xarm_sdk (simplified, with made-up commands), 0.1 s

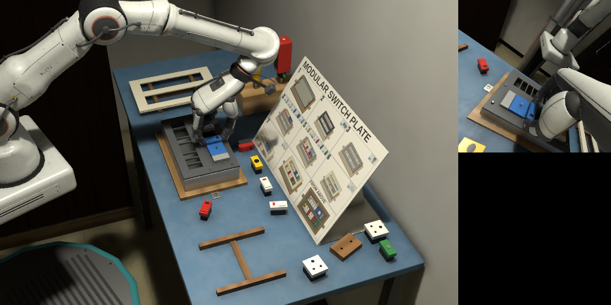R 551 -216 86, -4 1 -100, -94 34 4, 22, tips 21 36 176, 22 96 178, 9 64 89, -15 60 80, -31 59 72. Base. Camera -160 -1231 1155, 45 59 -67, 79 -61 -1
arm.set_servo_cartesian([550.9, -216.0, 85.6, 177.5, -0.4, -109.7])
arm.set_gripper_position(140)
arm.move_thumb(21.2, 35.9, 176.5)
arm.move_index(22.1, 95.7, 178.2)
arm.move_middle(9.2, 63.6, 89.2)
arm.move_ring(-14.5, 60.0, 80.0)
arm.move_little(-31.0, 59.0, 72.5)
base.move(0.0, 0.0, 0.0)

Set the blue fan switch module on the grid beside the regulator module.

arm.set_servo_cartesian([550.7, -216.2, 85.8, 177.6, -0.3, -109.6])
arm.set_gripper_position(57)
arm.move_thumb(21.2, 34.8, 176.5)
arm.move_index(22.0, 96.7, 178.2)
arm.move_middle(9.2, 63.7, 89.2)
arm.move_ring(-14.5, 59.1, 79.9)
arm.move_little(-30.4, 59.0, 72.4)
